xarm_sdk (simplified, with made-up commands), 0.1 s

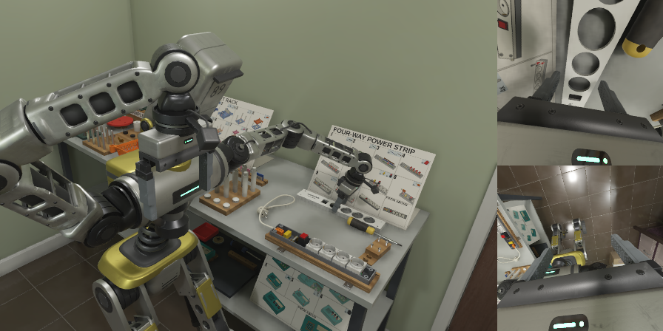R 283 -192 471, 0 0 -100, 0 -100 0, 110. L 253 664 30, -26 0 -96, -1 -100 0, 73. Base. Camera 673 -543 793, -52 72 -45, 79 61 5
right.set_servo_cartesian([282.5, -192.0, 471.1, 180.0, 0.0, 0.0])
right.set_gripper_position(850)
left.set_servo_cartesian([253.3, 664.0, 30.5, 179.7, 15.3, -0.8])
left.set_gripper_position(560)
base.move(0.0, 0.0, 0.0)

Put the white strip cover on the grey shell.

right.set_servo_cartesian([282.3, -192.2, 471.1, 180.0, 0.0, 0.0])
left.set_servo_cartesian([253.2, 664.0, 23.5, 179.8, 15.2, -0.8])
base.move(-0.1, 0.0, 0.0)
